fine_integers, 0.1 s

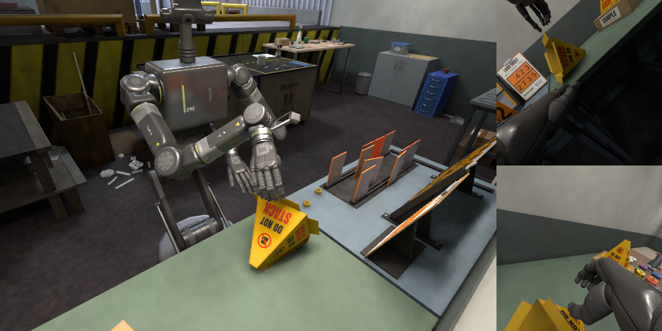R 631 -75 1055, 45 7 -89, 64 -72 27, 36, tips 15 21 124, 21 72 126, 4 72 125, -12 72 121, -28 74 109. L 291 36 809, 26 -5 -97, -95 19 -26, 29, tips 55 -104 74, 27 -144 97, 4 -153 102, -18 -145 97, -40 -123 85. Base. Camera 1018 -504 1487, -66 54 -53, 62 79 3
63137,-7467,105526,27343,11145,6940,3586,1470,2108,12416,2145,7214,12581,370,7174,12528,-1242,7238,12149,-2796,7393,10885,29114,3635,80916,-18704,22888,-3013,2943,5547,-10390,7440,2652,-14353,9695,409,-15314,10166,-1796,-14494,9701,-3990,-12309,8532,0,0,0

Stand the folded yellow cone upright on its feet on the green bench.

62347,-6480,105146,29454,8975,5700,3584,1510,2151,12441,2143,7221,12578,324,7214,12518,-1240,7244,12146,-2788,7400,10882,29121,3637,80915,-18702,22887,-3017,2946,5543,-10398,7458,2624,-14357,9687,411,-15336,10238,-1776,-14497,9737,-3985,-12265,8565,0,-3,-2
